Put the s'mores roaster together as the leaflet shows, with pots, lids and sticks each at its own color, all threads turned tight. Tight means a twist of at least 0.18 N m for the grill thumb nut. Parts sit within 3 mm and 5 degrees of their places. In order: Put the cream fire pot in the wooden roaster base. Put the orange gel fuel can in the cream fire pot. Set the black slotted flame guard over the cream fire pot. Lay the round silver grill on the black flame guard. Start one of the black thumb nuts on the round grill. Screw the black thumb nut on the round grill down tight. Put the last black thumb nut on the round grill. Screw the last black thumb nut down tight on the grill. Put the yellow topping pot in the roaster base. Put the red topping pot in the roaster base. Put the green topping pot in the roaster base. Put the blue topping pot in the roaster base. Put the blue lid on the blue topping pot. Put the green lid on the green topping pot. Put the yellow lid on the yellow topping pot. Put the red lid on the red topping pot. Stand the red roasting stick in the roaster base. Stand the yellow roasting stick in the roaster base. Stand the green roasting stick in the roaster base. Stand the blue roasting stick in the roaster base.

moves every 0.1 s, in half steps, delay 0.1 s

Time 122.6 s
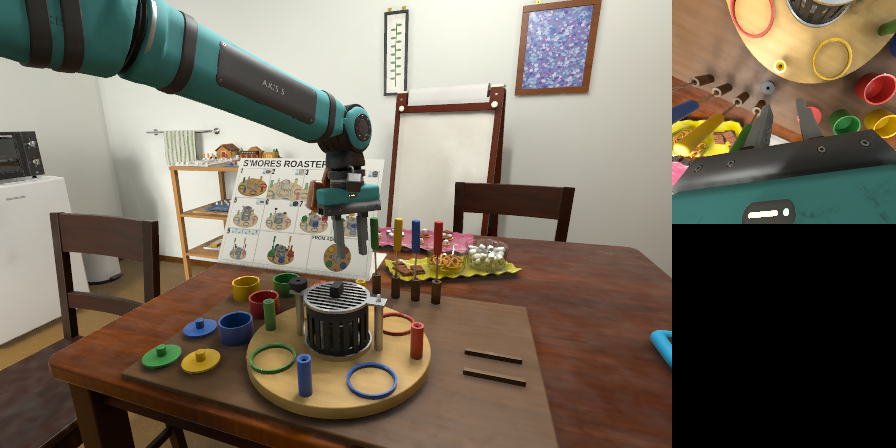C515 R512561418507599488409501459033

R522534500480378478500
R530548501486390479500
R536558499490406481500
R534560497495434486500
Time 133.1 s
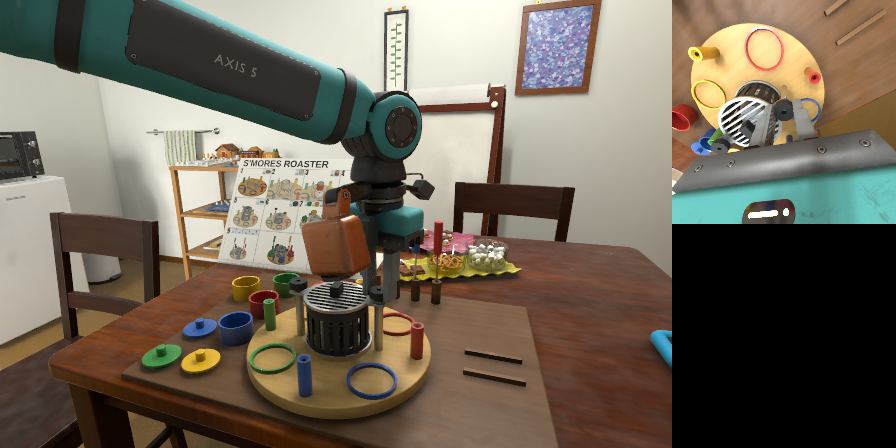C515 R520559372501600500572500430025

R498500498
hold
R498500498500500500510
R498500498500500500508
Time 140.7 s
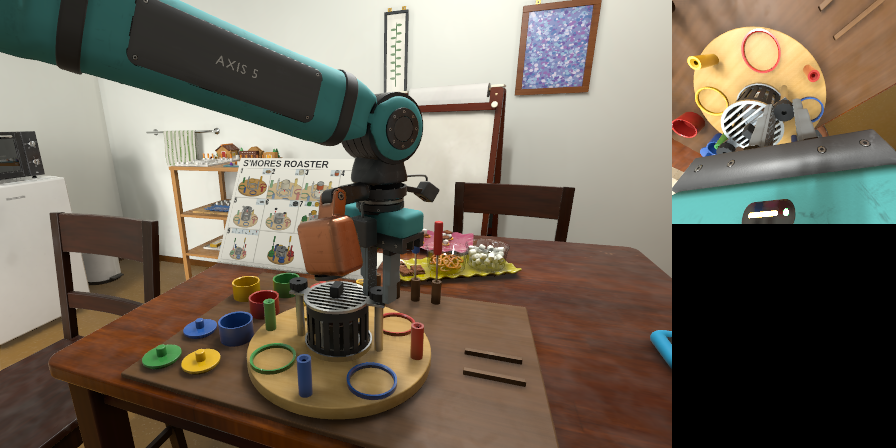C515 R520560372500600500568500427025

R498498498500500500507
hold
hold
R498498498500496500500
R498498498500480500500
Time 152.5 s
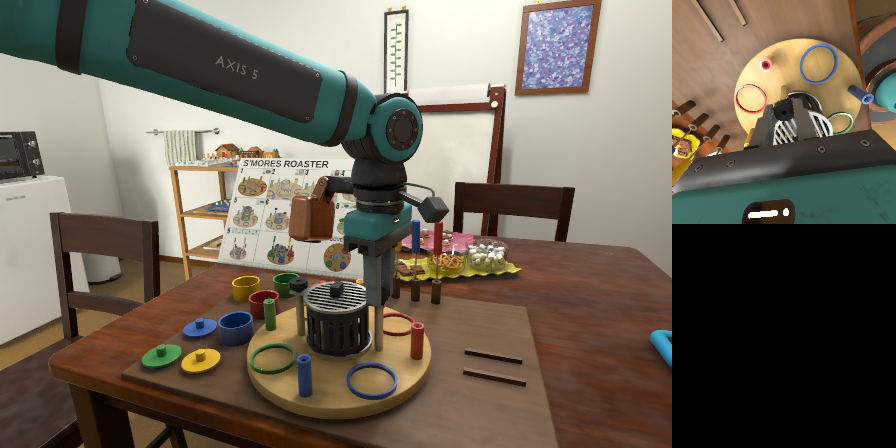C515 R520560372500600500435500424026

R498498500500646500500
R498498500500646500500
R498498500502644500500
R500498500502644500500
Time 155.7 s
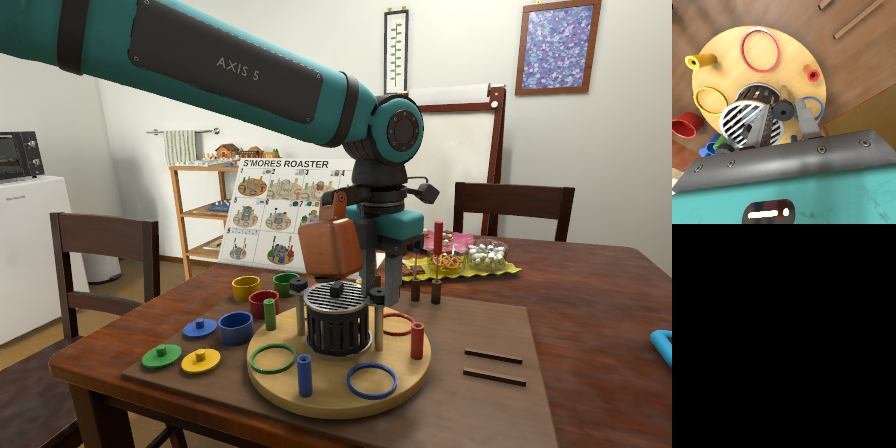C515 R520560372500600500568500427033

R498498500500460500500
R498498500500424500500
R498496498500392500500
R498496498500370498500
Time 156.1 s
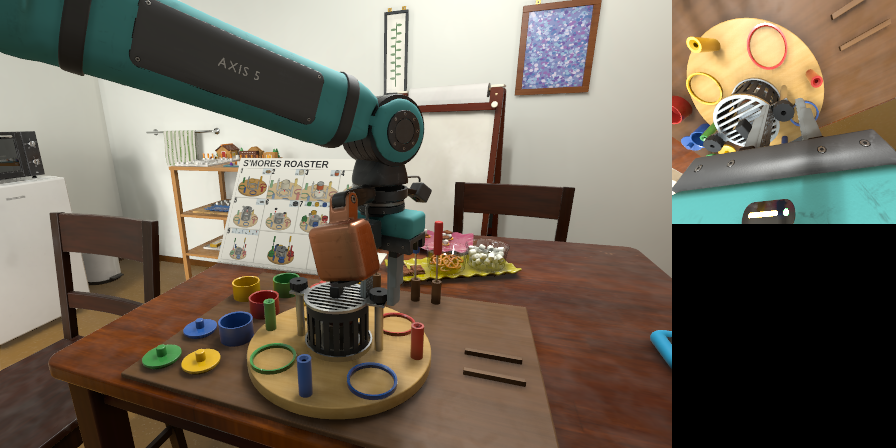C515 R520560372500600500589501454033

R498496498500360498500
R498498500500356498500
R496498500500356498500
R496498500500354500500
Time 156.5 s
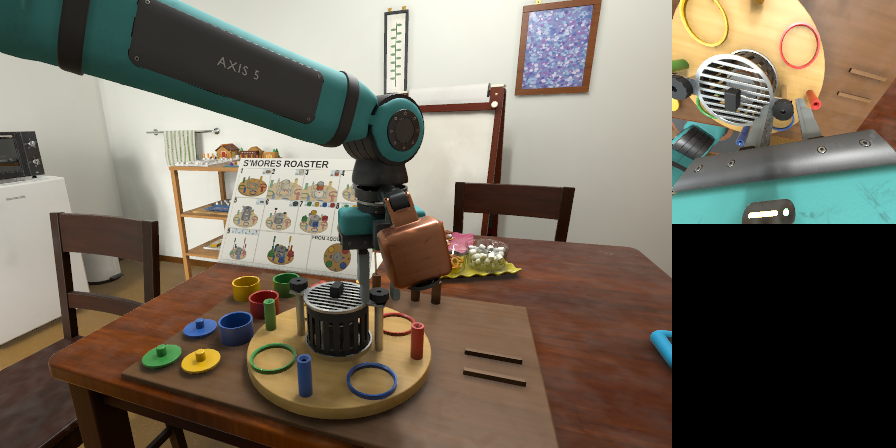C515 R520560372500600500598500520033

R496498500500354500500
R498498500500354500500
R498498500500356498500
R498496498500356498500
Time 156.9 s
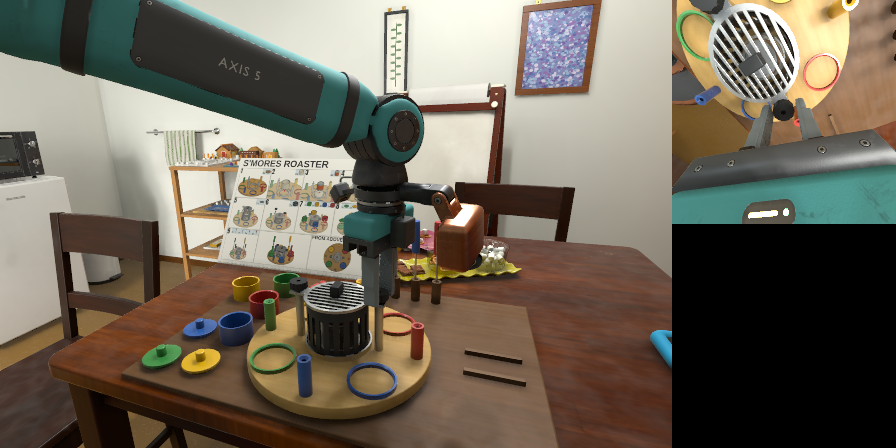C515 R520560372499600500544500590033

R498496498500356498500
R498496498500354500500
R498498500500354500500
R498498500502354500500
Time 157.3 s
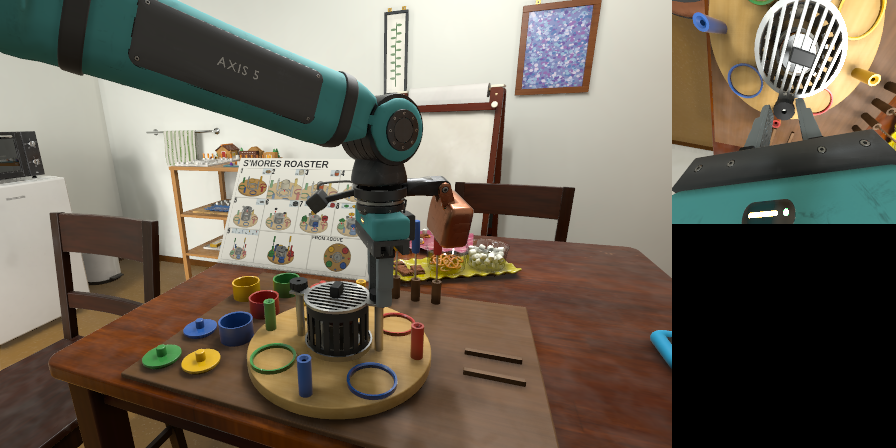C515 R520560372500600499465501594033

R498498500502356500500
R498498498502356500500
R498498498500356500500
R498498498500354500500
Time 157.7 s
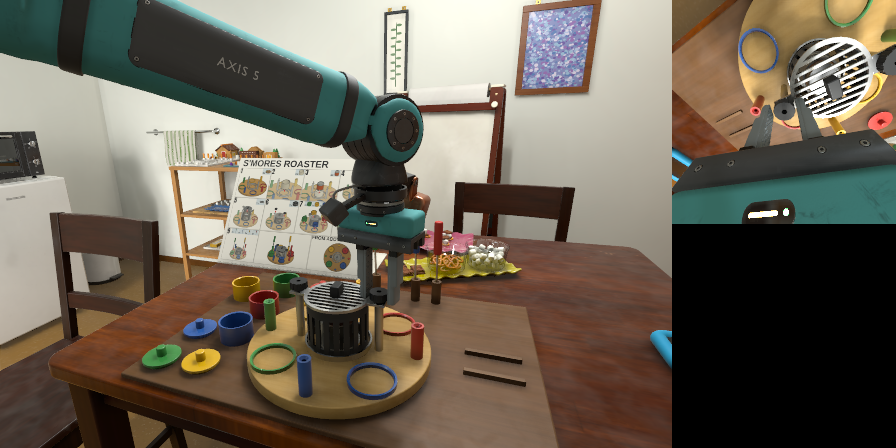C515 R520560372500600500408500540033

R498496500500354500500
R498496500500354500500
R498496500500358500500
R498498500500386500500
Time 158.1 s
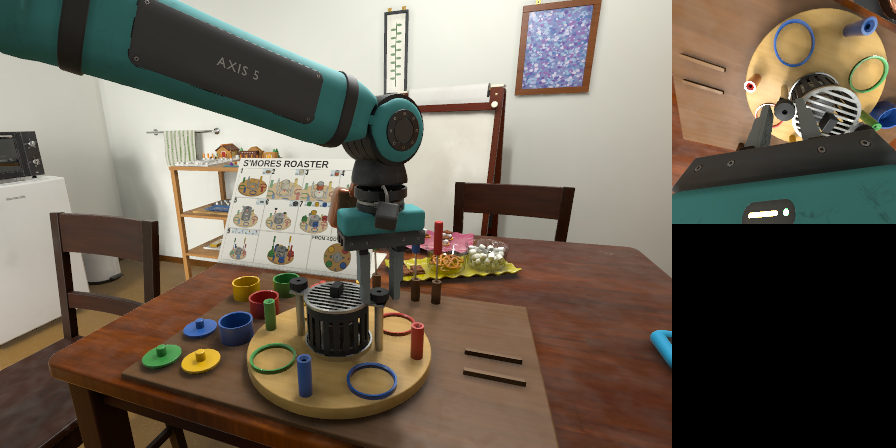C515 R520560372500600500405500470033

R498498500500422500487
R498498500500460500500
R498498500
hold
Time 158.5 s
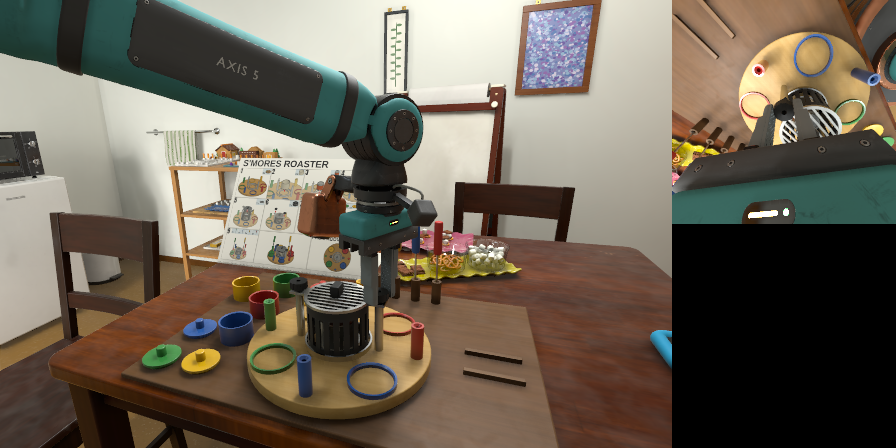C515 R520560372500600500426500433026

hold
R498498500500520500490
R498498500500546500500
R498498500500582500500
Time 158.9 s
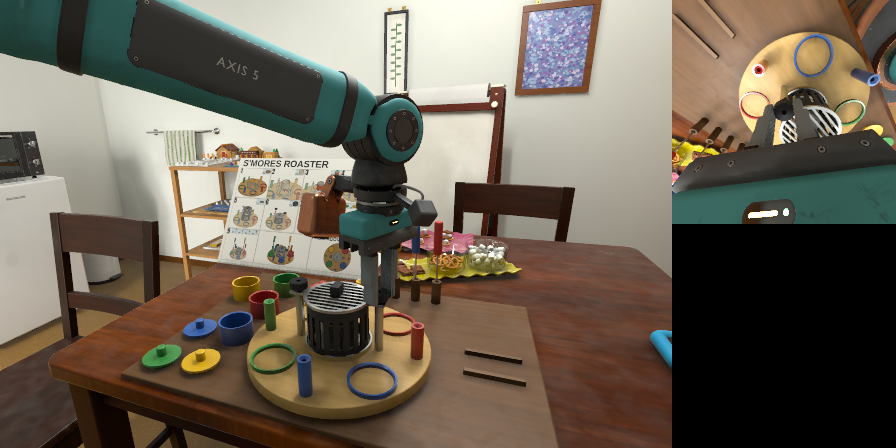C515 R520560372500600500424500435026

R498498500500612500500
R498498500500634500500
R498498500500642500500
R498498500500646500500
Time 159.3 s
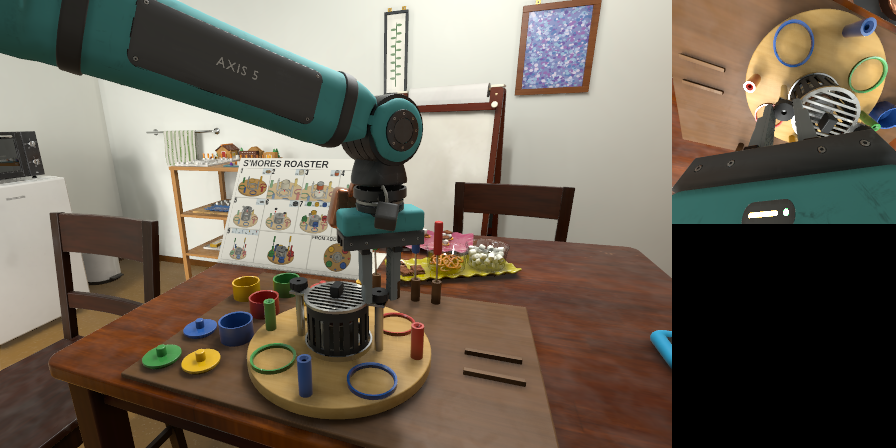C515 R520560372500600500401500490026

R500498500500646500500
R500498500500646500500
R500498500500646500500
R500498500500646500500
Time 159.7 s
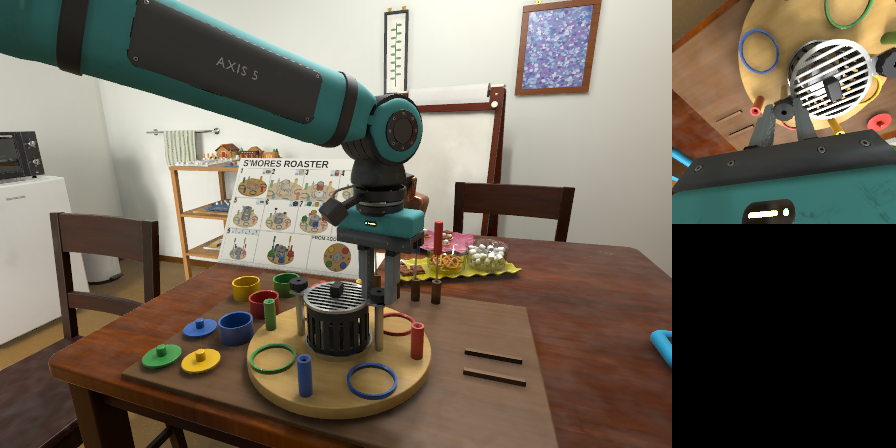C515 R519560372500600500424500564026

R500498500500648500500
R500498500500648500500
R500498500500648500500
R500498500500646498500
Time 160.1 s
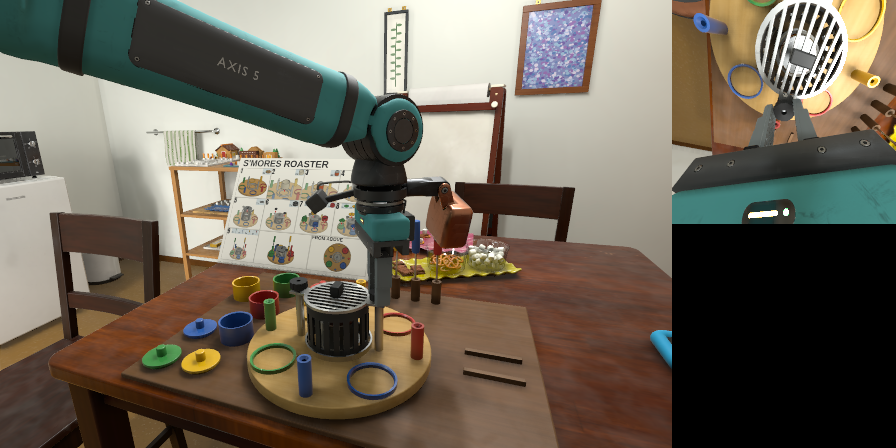C515 R519560372500600500494500600026

R500498498500646498500
R500498498500646498500
R500498498500646498500
R500498498500648500500
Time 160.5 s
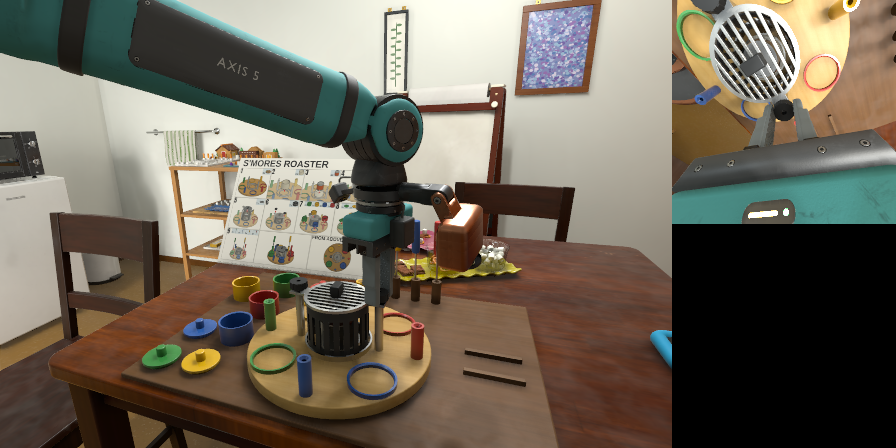C515 R519560372500600500568500573026

R500498498500644500500
R498498500500632500500
R498498500500612500500
R500498500500592500500
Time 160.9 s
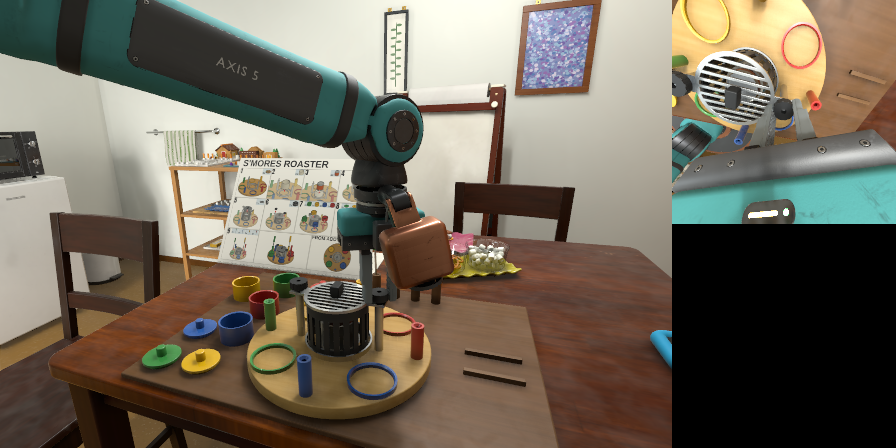C515 R519560372500600500600500498024

R500498500500572500500
R500498500500548500504
hold
hold
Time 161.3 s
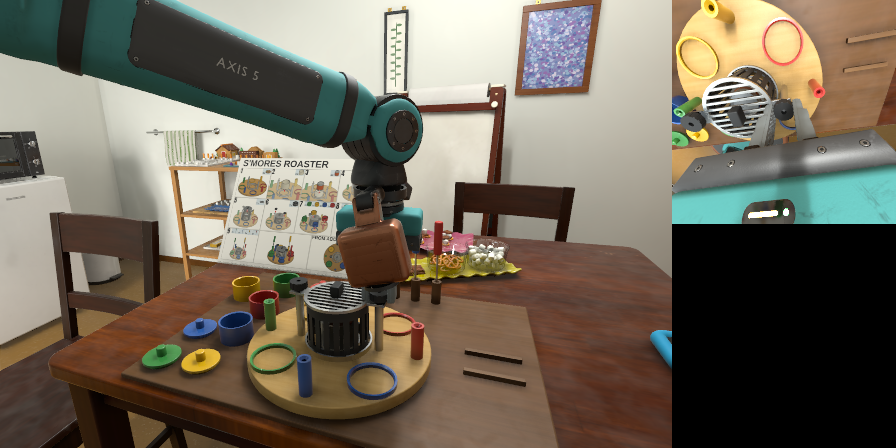C515 R519560372500600500595500468025

hold
hold
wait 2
R498498500500502500512
hold
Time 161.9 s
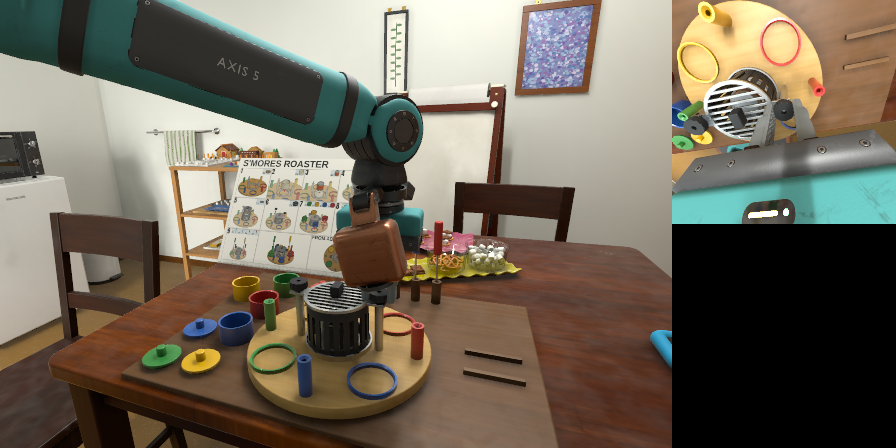C515 R520560372500600500594500467025

hold
hold
R498492498
R498476498
R494458503500498498500
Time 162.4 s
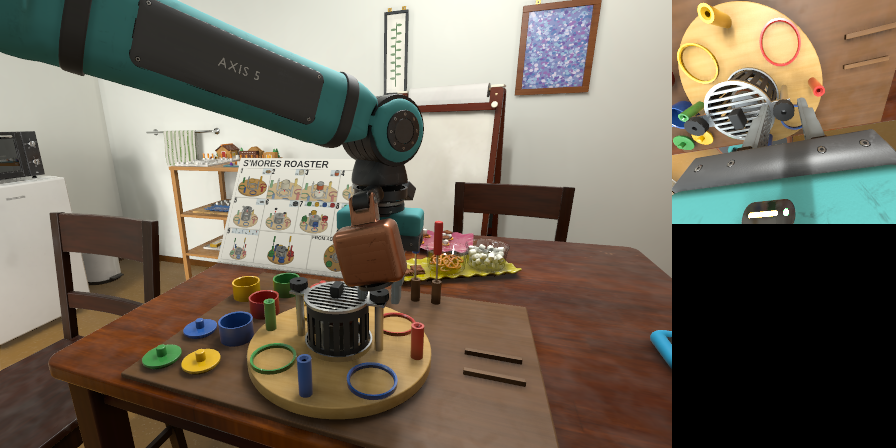C515 R520560372500600500594500466037

R476450520500490498500
R454454538500480500510
R428472562500462500500
R410490578500446500509
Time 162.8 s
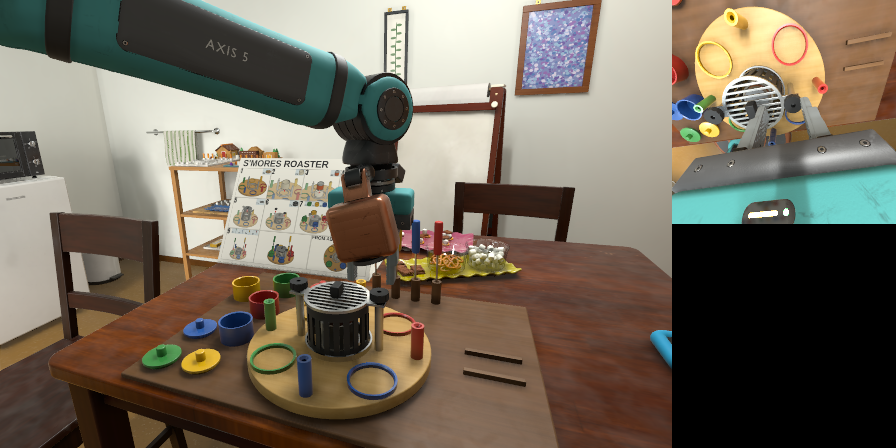C515 R516553375500600500596500472047

R397506589500432500500
R393514592502424500507
R391516594502418500500
R391518594502414500508
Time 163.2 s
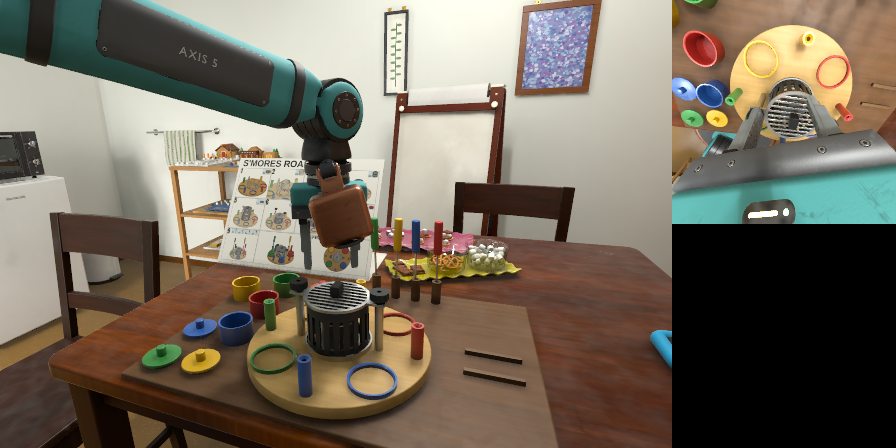C515 R500554390500600499600500508061

R393518594502412500500
R393518594500410502500
R393520594500410502500
R393520594500412502500
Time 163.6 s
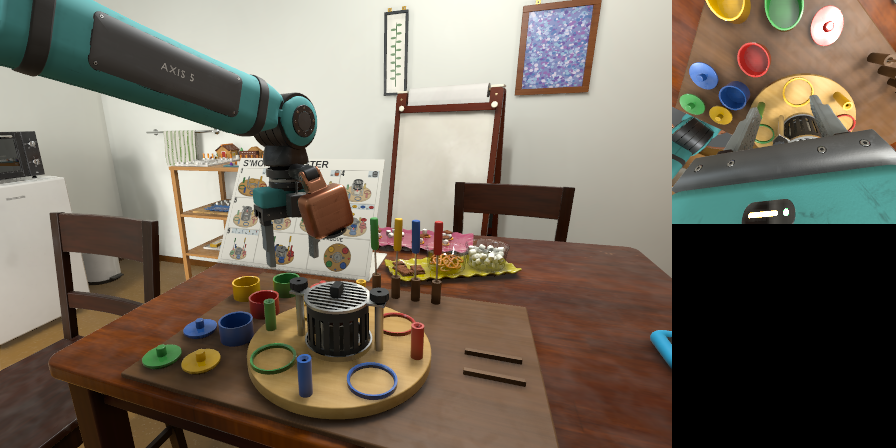C515 R481558407500600499580500559069

R393526592502418500500
R395532591502424500500
R402548585502432502500
R415558574502444502500
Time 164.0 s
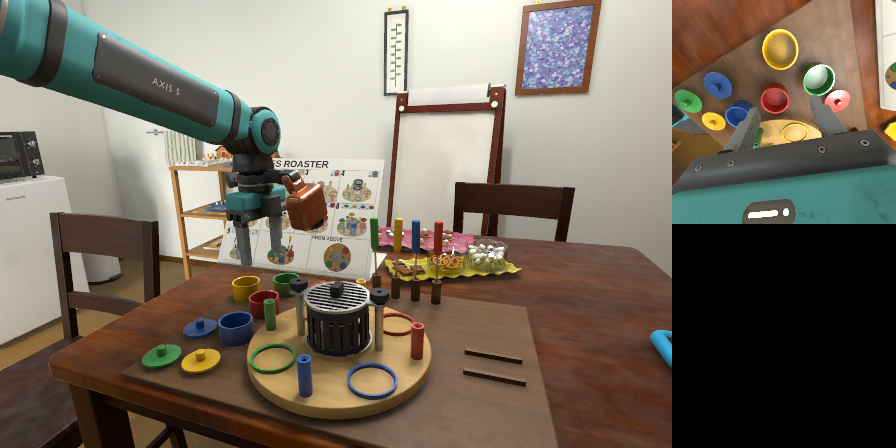C515 R467562420501600499552500586069

R439562553502464502500
R463554531
R483534512
R494516503
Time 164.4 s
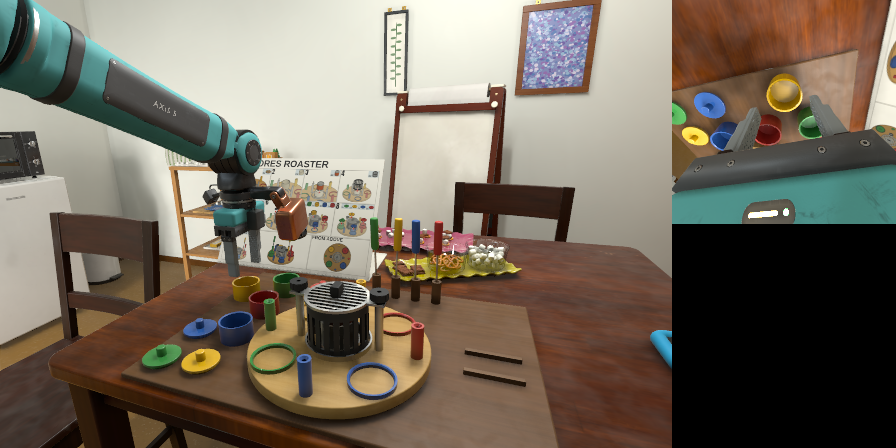C515 R457572429500600500533500594069

hold
hold
hold
R500516500
R500532500
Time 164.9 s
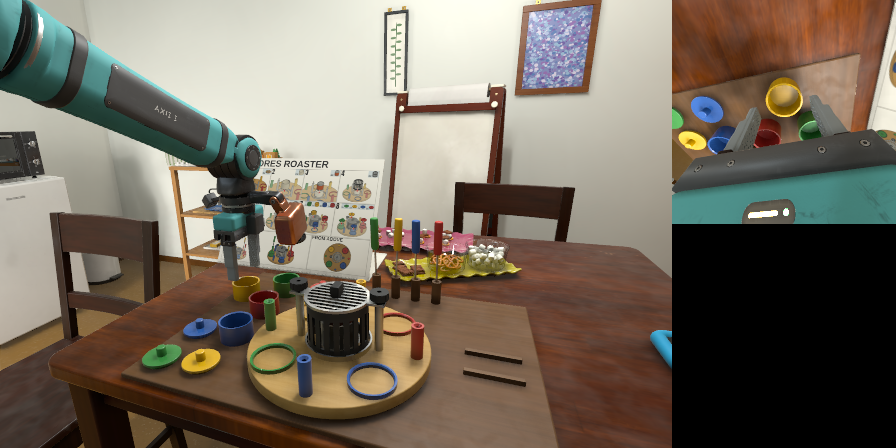C515 R457572429500600500533500594069

R500548500
R500550500
R500538498
hold
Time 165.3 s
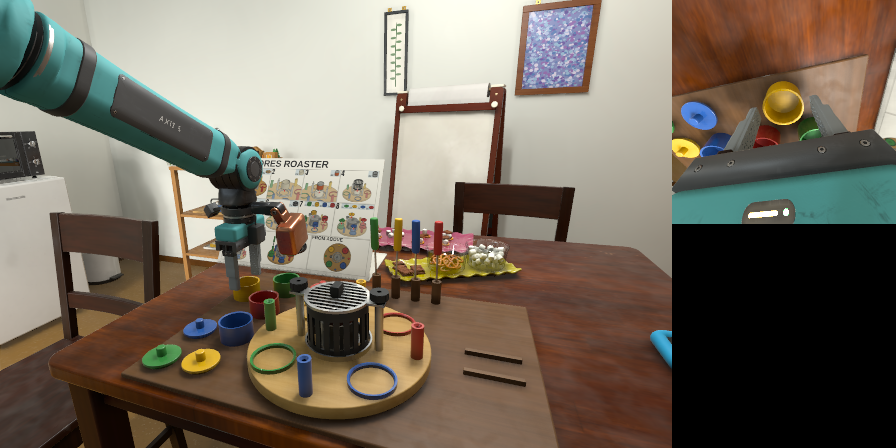C515 R457579429500600500533500594069

R500506498
hold
R498500498500500500481
hold
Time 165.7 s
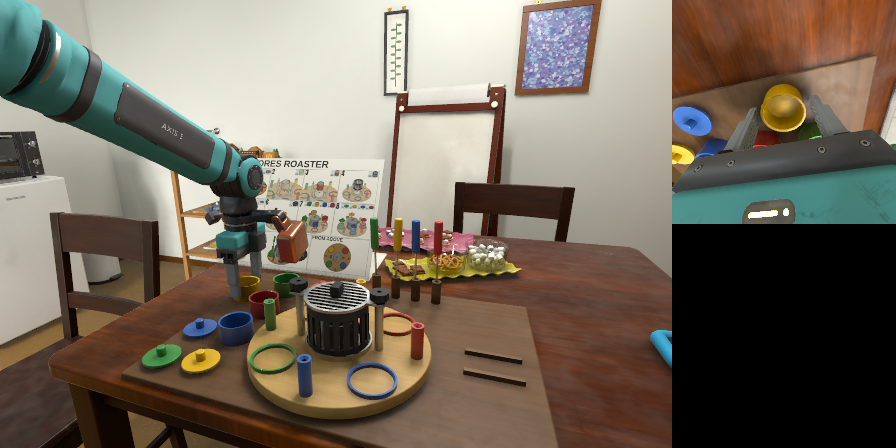C515 R457582429500600500533500594069

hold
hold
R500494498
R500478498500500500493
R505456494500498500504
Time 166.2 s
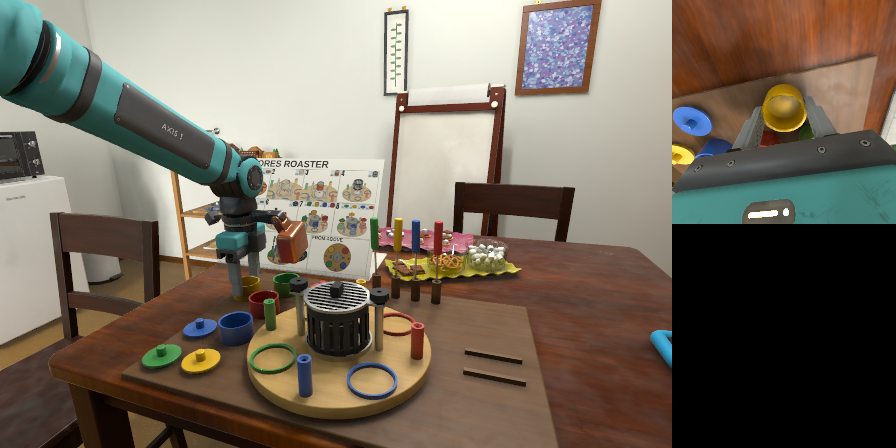C515 R457582429500600500533500594055

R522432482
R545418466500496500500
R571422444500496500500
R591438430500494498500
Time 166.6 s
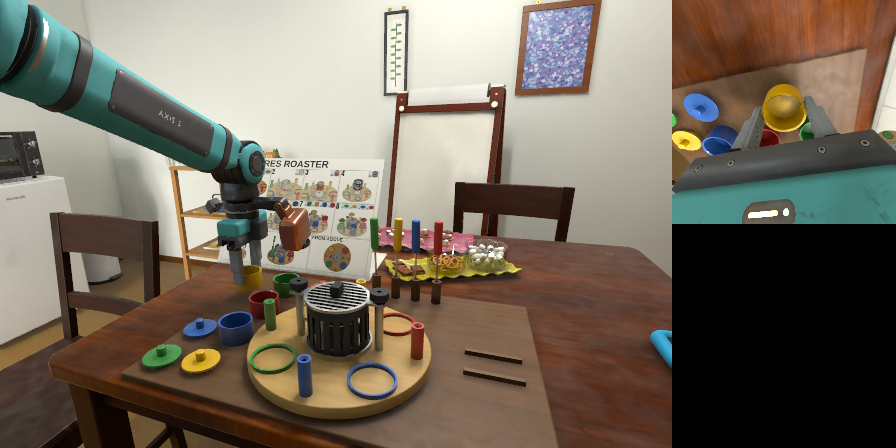C515 R460573427500600500532500595055

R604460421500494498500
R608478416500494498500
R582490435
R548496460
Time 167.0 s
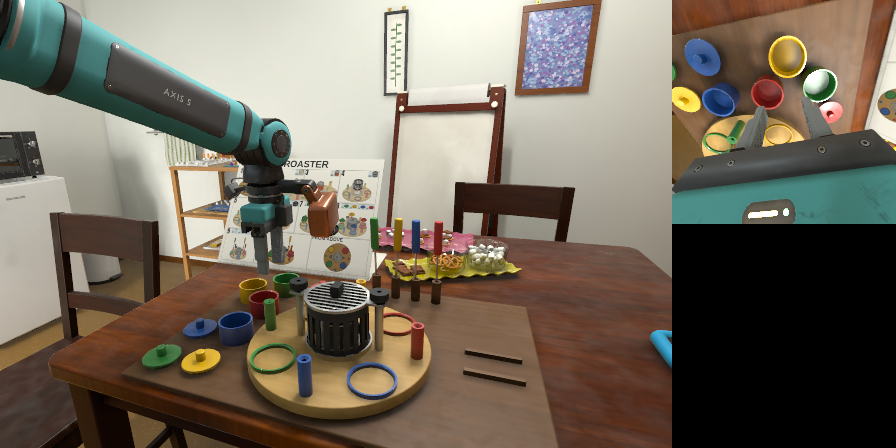C515 R475565416500600501529500596049

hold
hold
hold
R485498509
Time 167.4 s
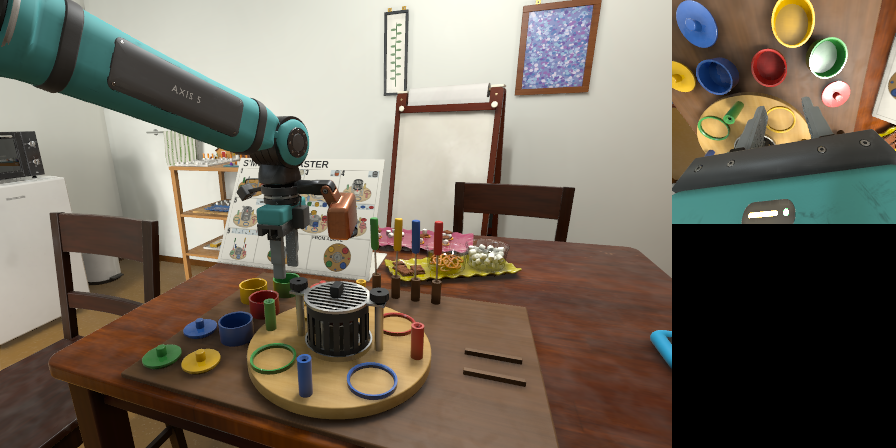C515 R481565411500600500528500596049

R470500521500502500514
R444502541500504500500
R425506555500506500507
R412516564500506500500
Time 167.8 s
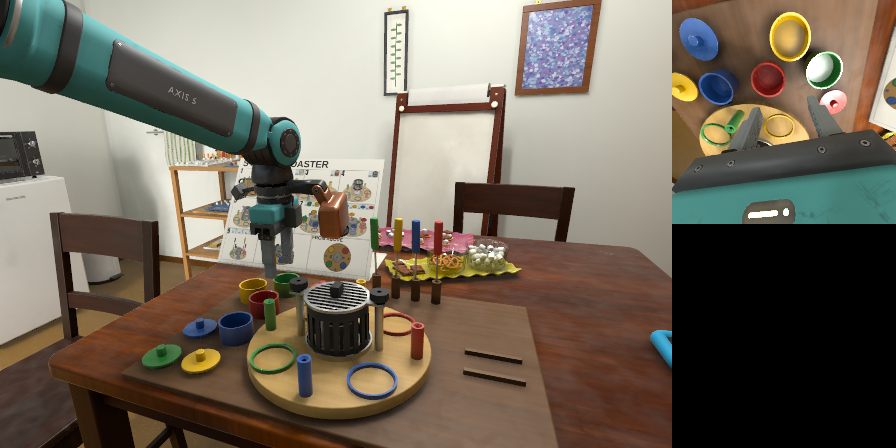C515 R476565415500600500530500596069

R412526562500506500500
R431534548
R455536530
R477526514
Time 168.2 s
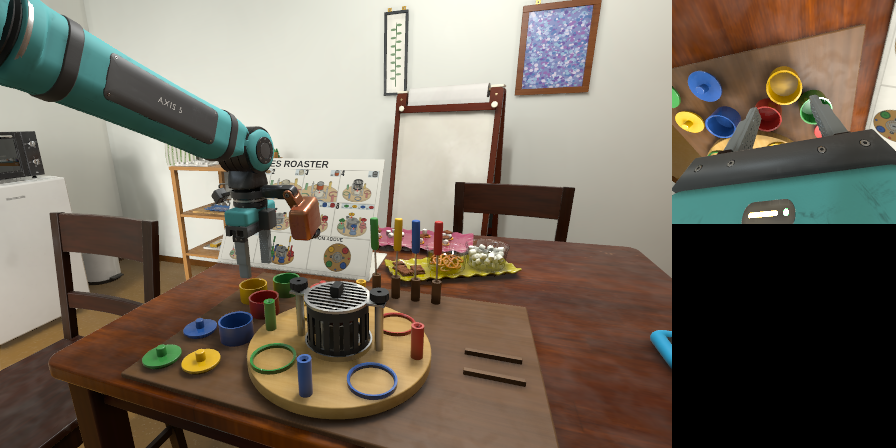C515 R463570424501600500532500595069

hold
hold
hold
hold
R500514500500502500500
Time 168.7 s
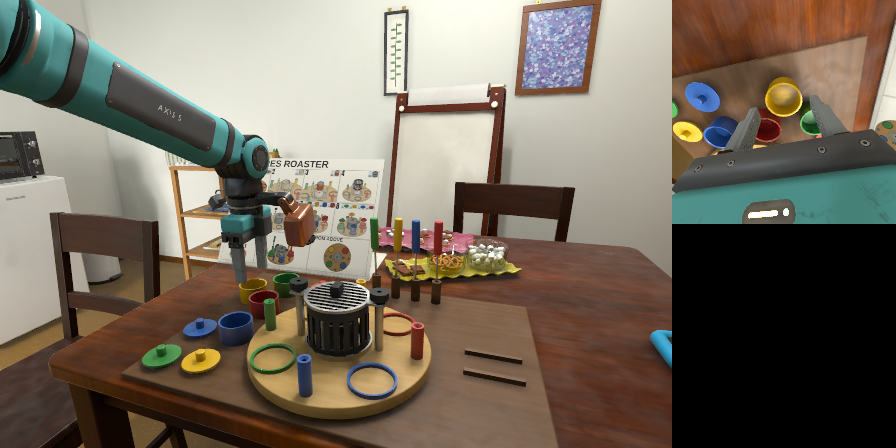C515 R461572426500600500532500595069

R500532500
R498546500
R498550498
R498538498
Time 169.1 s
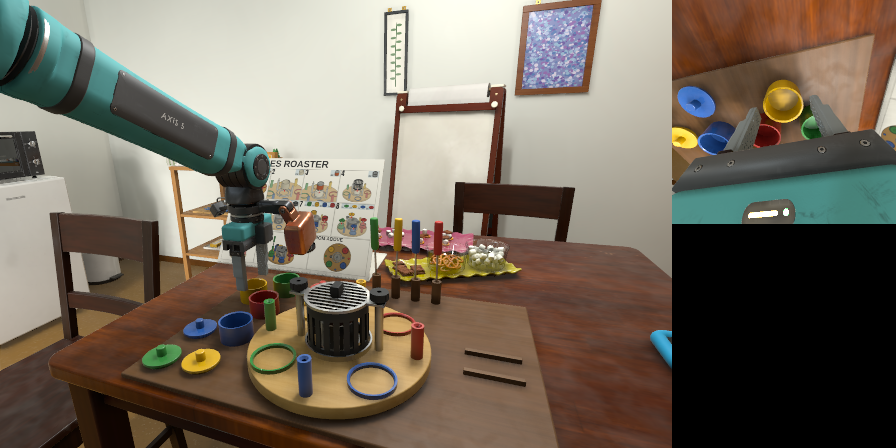C515 R461577426500600500533500594069

hold
R500508498
hold
R500498498500500500481
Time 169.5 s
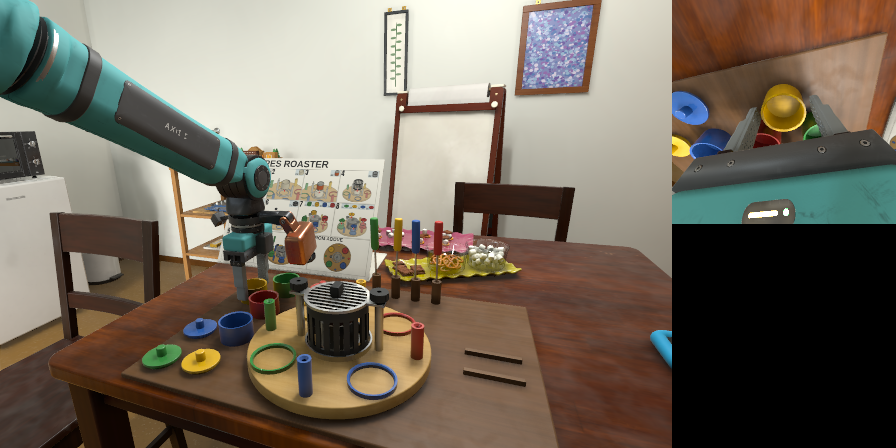C515 R461581426500600500533500594069

hold
hold
hold
R498494498
R498476498500500500494
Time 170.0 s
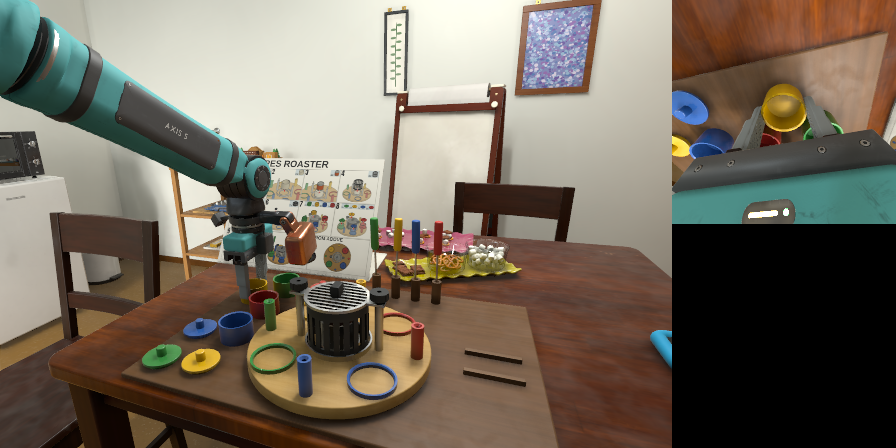C515 R462582426500600500533500594054

R500454498
R509432493
R522422484500498500500
R550430460500496500500
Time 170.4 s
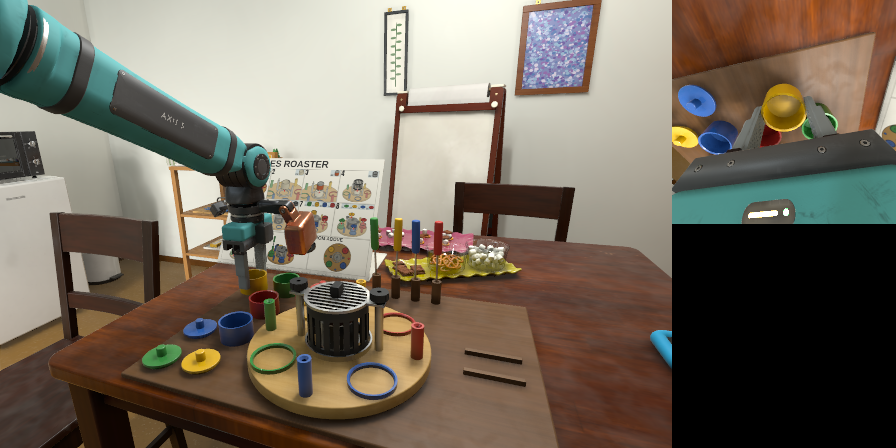C515 R462575425500600500533500594054

R580446437500494500500
R604464419500494500500
R615480412500494500500
R617496410500492500500
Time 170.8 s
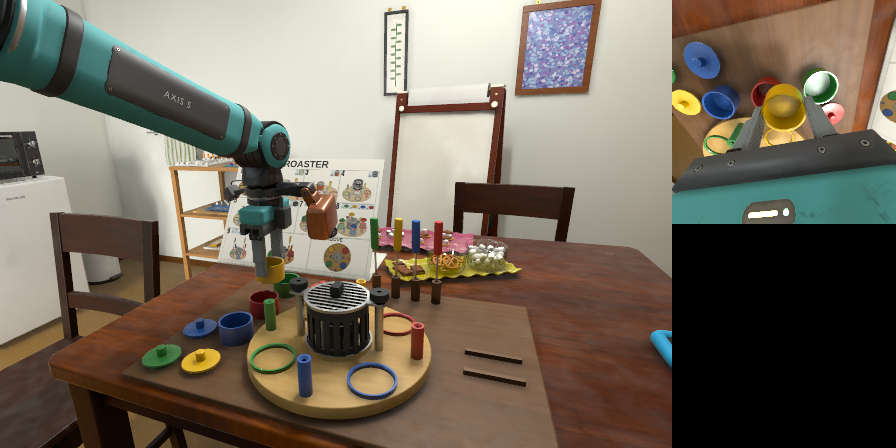C515 R474566416500600500530500595054

R612508414
R589524432500494498500
R561532453
R530528475
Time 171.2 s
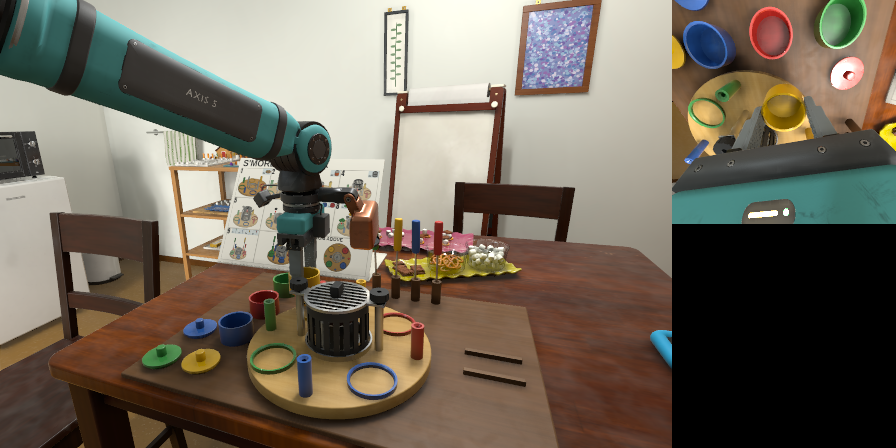C515 R491568403499600501527500596054

hold
hold
R500500498
hold
hold
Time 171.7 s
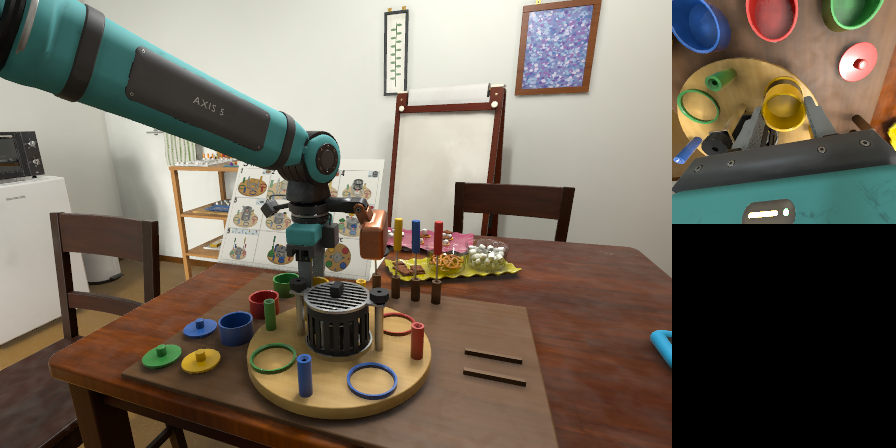C515 R494571401500600500527500596054

R498506498
R498514498
R500520498
R500522500
R498522500
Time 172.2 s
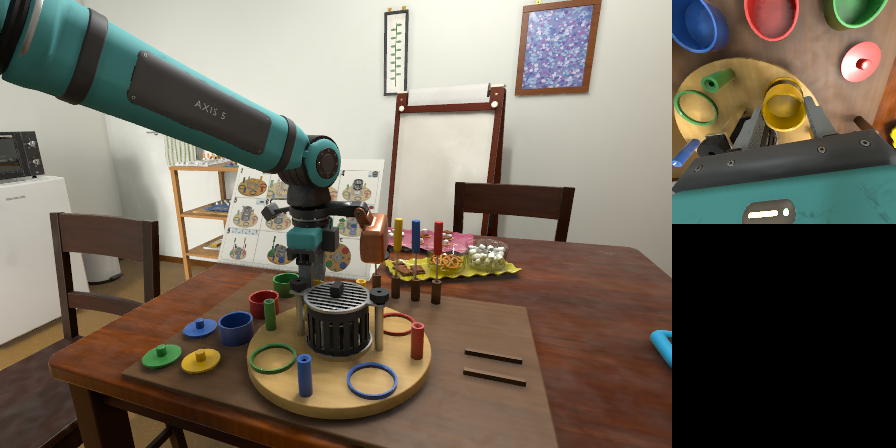C515 R494573401500600500527500596054

R498520500
hold
hold
R498500498
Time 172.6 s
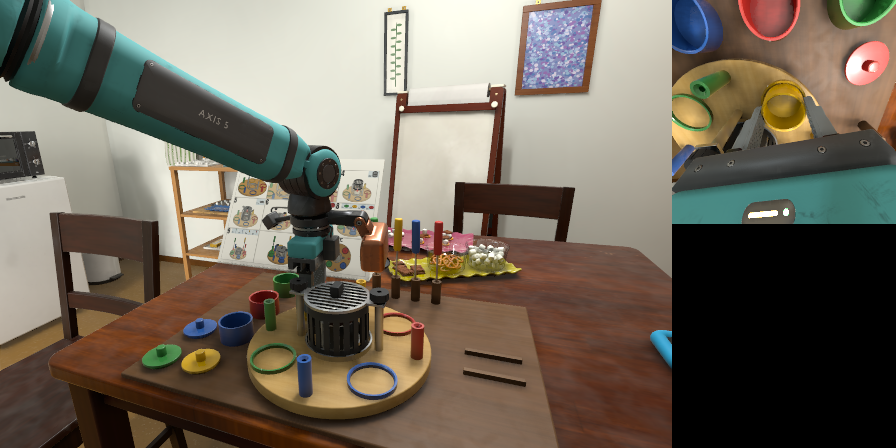C515 R494577401500600500527500596054

hold
hold
R498500498500500500512
hold
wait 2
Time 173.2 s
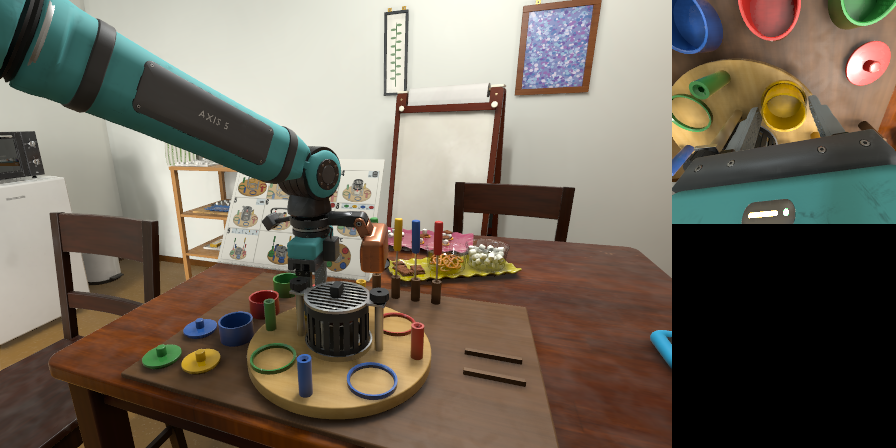C515 R494577401500600500526500596066

R498488500
R498470500
R492450503
R477438508
R450442517500500500503
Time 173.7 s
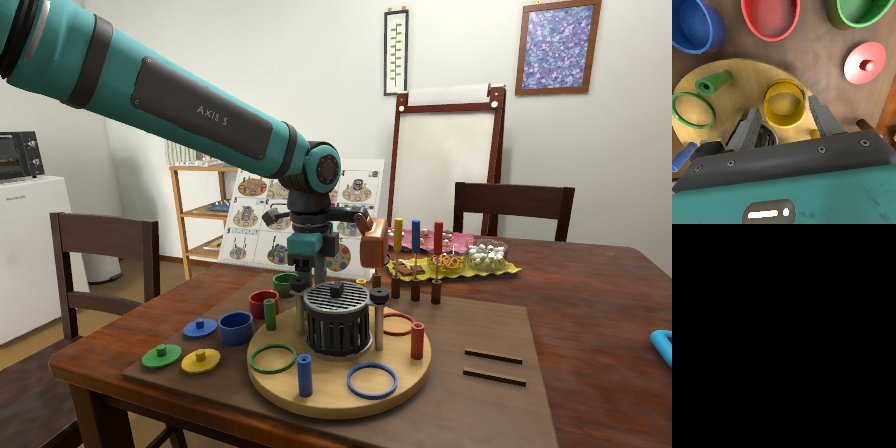C515 R494572401500600500526500596066

R417460530
R394482540
R385504544
R400522537
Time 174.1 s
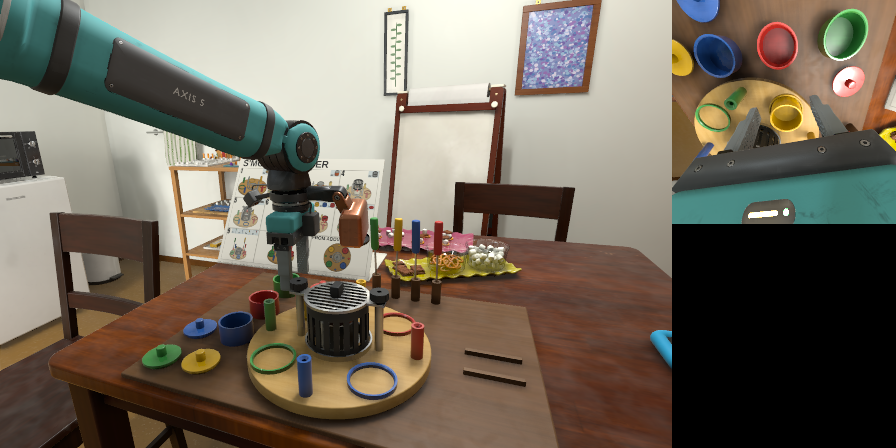C515 R483566405500600500527500596069

R427536525
R459534514
hold
R492510501
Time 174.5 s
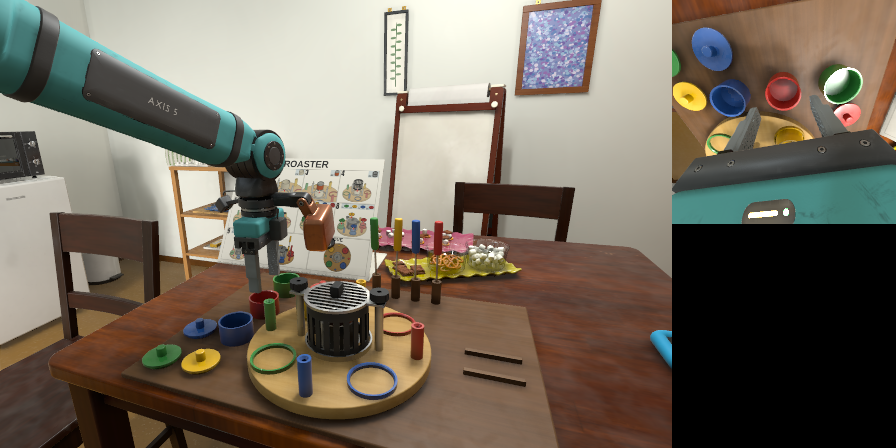C515 R470572411500600500526500596069

hold
hold
hold
R500514498
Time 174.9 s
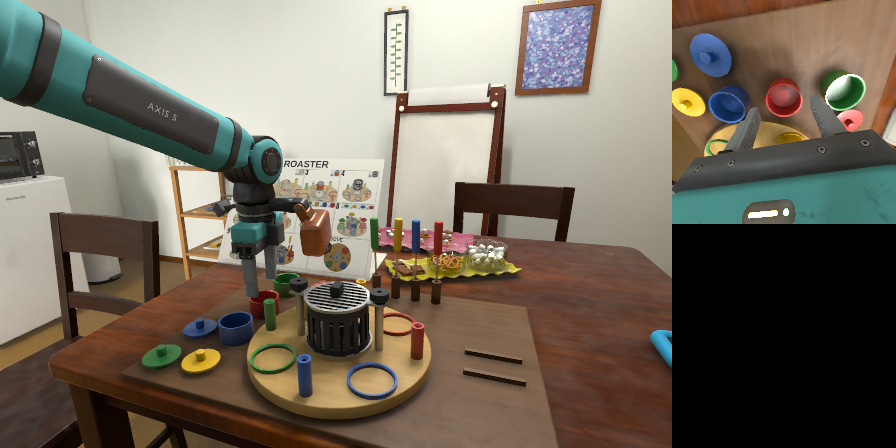C515 R469572411500600500526500596069

R500532498
R500548498
R500550500
R500538500
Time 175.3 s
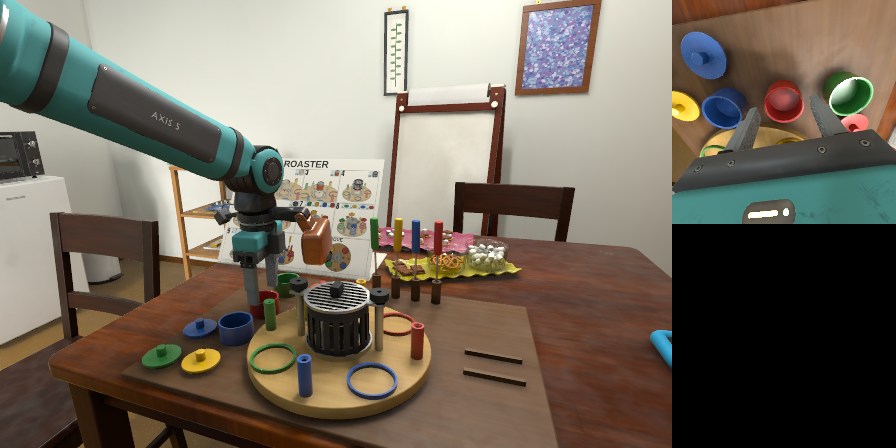C515 R470579411500600500526500596069

R500520500
hold
hold
hold
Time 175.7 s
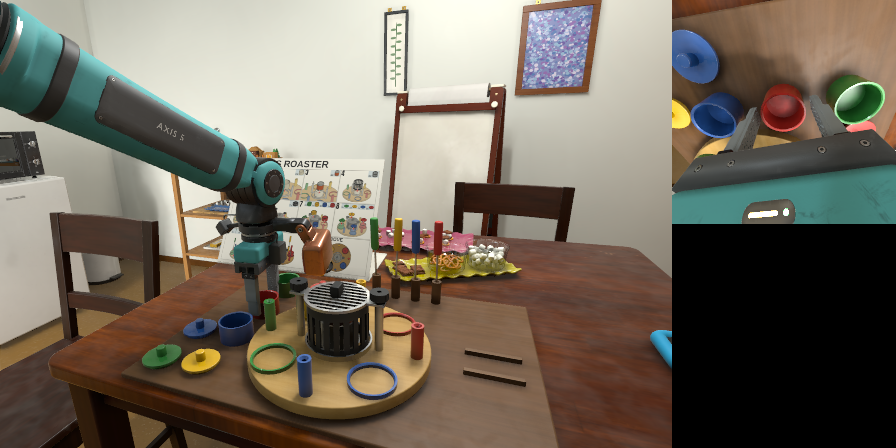C515 R470581411500600500526500596069

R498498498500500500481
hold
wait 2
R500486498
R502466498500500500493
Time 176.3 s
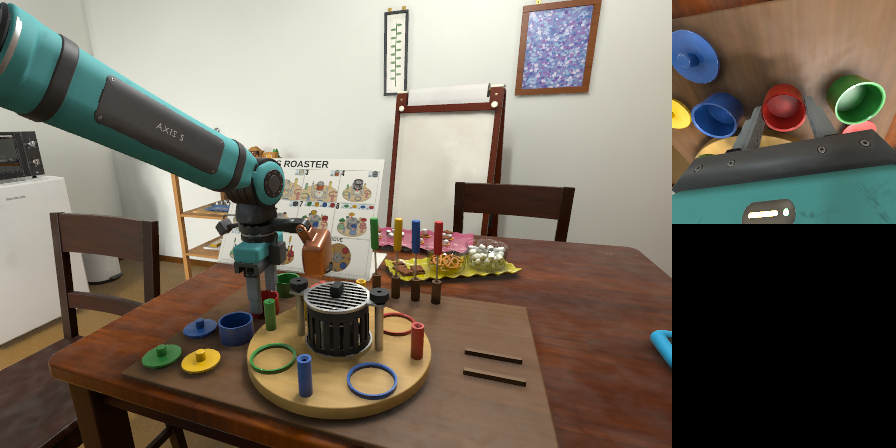C515 R470582411500600500526500596055

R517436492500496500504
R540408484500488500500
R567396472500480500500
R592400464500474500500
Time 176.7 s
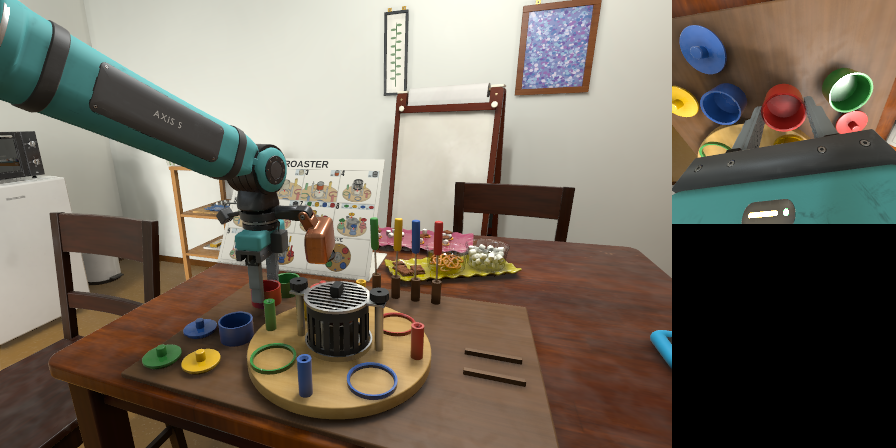C515 R472574410500600500525500597055

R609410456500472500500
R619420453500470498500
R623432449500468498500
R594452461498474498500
